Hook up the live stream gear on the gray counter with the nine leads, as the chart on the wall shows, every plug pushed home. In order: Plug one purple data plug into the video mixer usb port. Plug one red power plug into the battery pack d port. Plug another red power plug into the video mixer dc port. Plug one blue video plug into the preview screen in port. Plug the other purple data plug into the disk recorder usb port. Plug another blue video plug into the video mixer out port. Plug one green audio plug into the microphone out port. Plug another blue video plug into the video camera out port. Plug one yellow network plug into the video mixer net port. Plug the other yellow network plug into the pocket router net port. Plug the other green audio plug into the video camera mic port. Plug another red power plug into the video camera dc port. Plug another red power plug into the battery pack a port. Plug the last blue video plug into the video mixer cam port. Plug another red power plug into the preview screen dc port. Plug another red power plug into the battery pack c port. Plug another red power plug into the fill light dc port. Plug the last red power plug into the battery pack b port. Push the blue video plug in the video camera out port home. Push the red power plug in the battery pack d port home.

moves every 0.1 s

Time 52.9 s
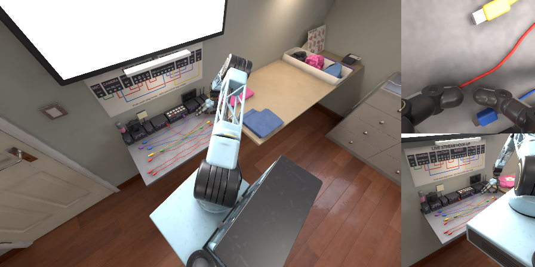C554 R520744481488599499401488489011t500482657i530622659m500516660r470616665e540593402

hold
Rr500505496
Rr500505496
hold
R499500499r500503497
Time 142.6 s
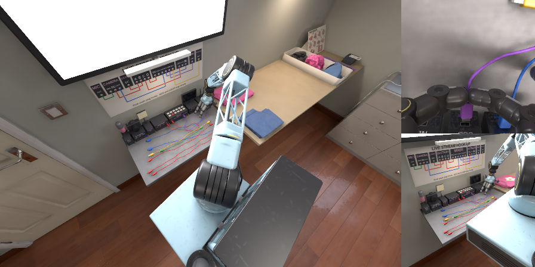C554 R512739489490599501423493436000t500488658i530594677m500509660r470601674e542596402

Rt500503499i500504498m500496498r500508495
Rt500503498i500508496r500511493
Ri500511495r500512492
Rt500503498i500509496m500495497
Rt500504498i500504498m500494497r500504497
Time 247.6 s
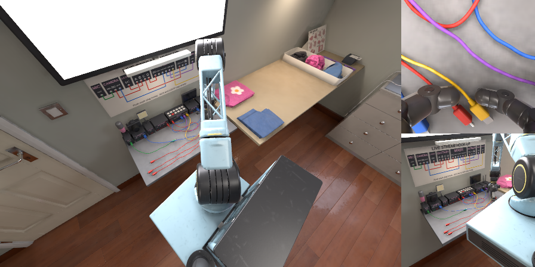C554 R515746453500600502502498600018t500477658i530625657m500519660r470625657e509574399

R502500500500491500500
R503500501500485500500t500500501
R504500502500482500500
R504500501499482500500t500501501
R503500501499482500500t500502500
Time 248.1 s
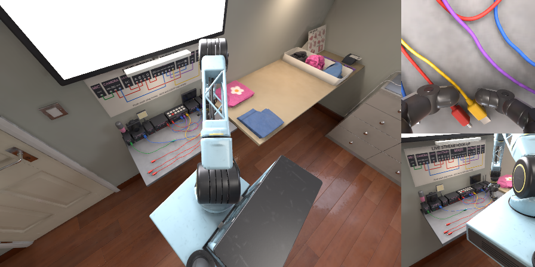C554 R516746453500600501478499598019t500477658i530625657m500519660r470625657e512574399

R504501501500484500500
R502501501t500502500
hold
Ri500499501
R500500500500499500500
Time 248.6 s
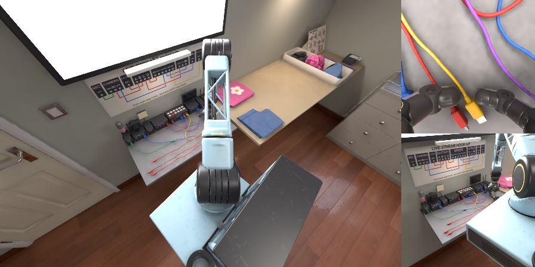C554 R517746453500600501465499594017t500479658i530625656m500519660r470625657e515574399

hold
hold
Ri500498500
hold
Rt500503500i500500499m500496500
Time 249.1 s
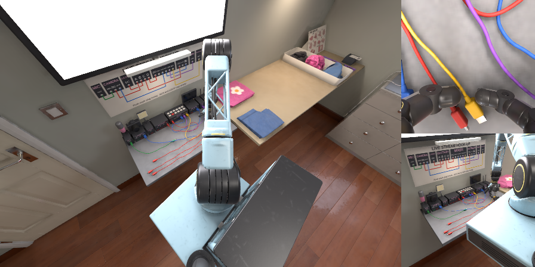C554 R517746453500600501464499593017t500479658i530623658m500519660r470625657e515574399

R500501501t500501499i500502499m500498499
Rt500503499i500501500m500495498r500498502
Rt500505497i500497503m500492496r500494505
Rt500506497i500493506m500491496r500491508
R500500500t500505498i500492506r500492507
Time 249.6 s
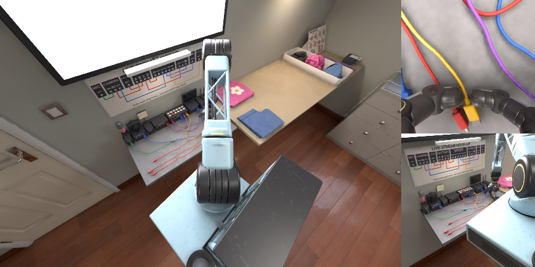C554 R517746454500600501464499593004t500483656i530622659m500511657r470621661e515575399

Rt500504499i500492506m500495499r500492506
Rt500504499i500492506r500492506
Rt500502500i500492506m500499501r500490507
R501502498499500500500t500502501i500492505m500500501r500494505
R500500500500500500500i500492505r500496503
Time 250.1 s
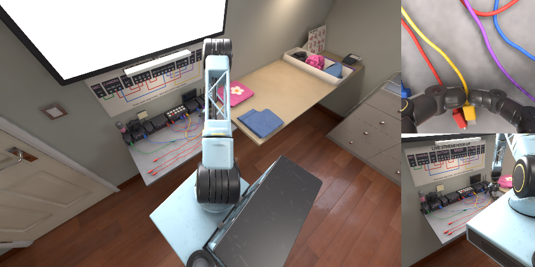C554 R517745454500600503464497593000t500486656i530614665m500509658r470613666e516574399

Ri500492505r500498501
Rt500502500m500499500
Rm500498500r500501499
Ri500495504
Rt500502499r500503498
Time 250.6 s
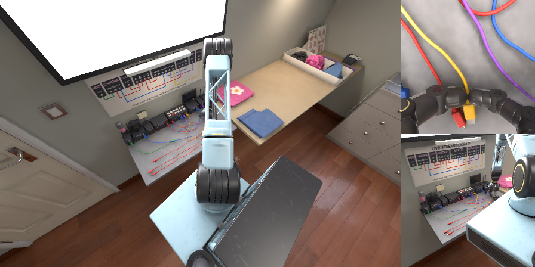C554 R517745455499600504464496593000t500487658i530610668m500510659r470610668e516573399

R501502499t500503499i500498502m500497499r500505497
R503503500i500501499r500506496
R504503500i500502498r500505496
R504502501i500502498r500504497
R503501502i500502499m500496498
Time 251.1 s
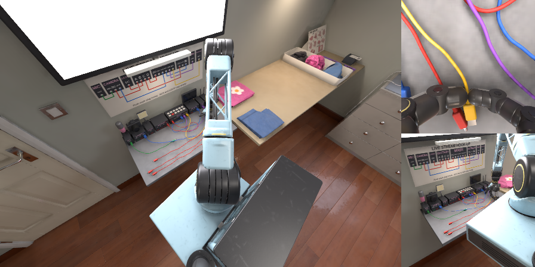C554 R518745455499600504463496593000t500487658i530613666m500510659r470615665e517574399

R502501502r500503497
hold
R501501501
R502501501
R502501501r500504497
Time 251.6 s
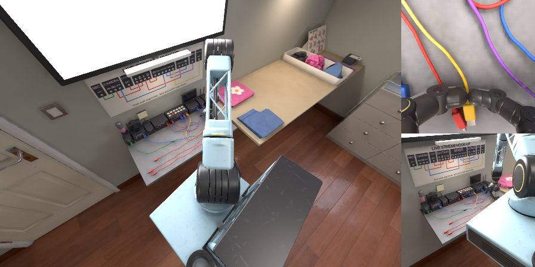C554 R519745455499600504463496593000t500487658i530615665m500509659r470615665e518574399

hold
hold
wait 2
Ri500501499m500497499
Rt500501499i500502498m500499499r500502498
Rt500497500i500507494m500503501r500505496
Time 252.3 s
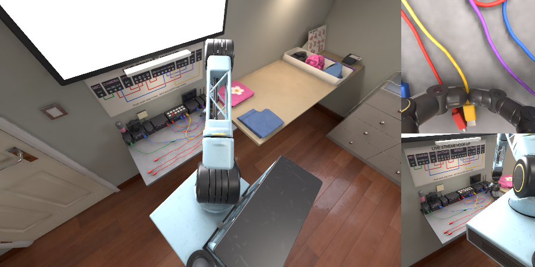C554 R519745455499600503464497593000t500487658i530616664m500509659r470619662e518574399

Rt500496500i500505496m500505501
Rt500496500i500508493m500506501
Rt500496500i500505496r500505496
Rm500502500r500504496
Rt500497500r500503497
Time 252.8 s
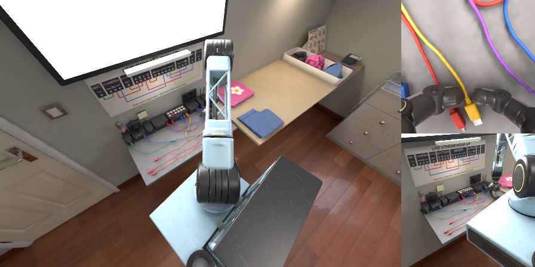C554 R519746455500600503464497593009t500483658i530625657m500516660r470623658e517575399

hold
Rt500499501
Rt500500501
hold
Rt500501501
Rt500501500m500499500
